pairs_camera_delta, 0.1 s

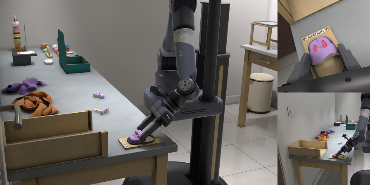R 14 140 1290, -72 69 7, -20 -30 93, 56. Base. Camera 1321, 1 -95 -31

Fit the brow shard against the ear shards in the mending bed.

position x=+0 y=+5 z=+1 grip=-4 | base forward=+0 left=+0 turn_left=+0.0
